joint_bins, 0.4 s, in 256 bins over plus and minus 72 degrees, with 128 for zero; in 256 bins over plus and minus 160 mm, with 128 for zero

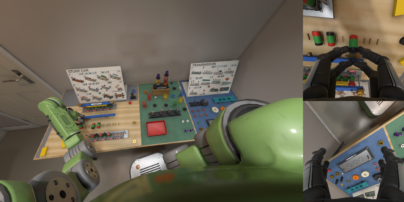R joints 85 -28 83 61 113 156 -19, 112 -565 178, 0 0 -100, 68 73 0, 126, tips 18 -74 147, 18 74 147, -18 74 147, -18 -74 147. L joints 26 17 18 73 131 135 7, 524 406 79, 5 0 -100, 13 99 0, 17, tips 18 16 146, 18 -18 146, -18 -7 143, -18 6 143. Torso joints 778. Base. Camera 101 -19 791, 52 -16 -84, -29 -96 0

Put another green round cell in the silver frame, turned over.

128 127 130 127 127 129 127 255 128 128 128 128 128 128 128 128 128 128 128 128 111 106 139 168 115 144 166 6 128 128 128 128 128 128 128 128 128 128 128 128 125 128 128 128
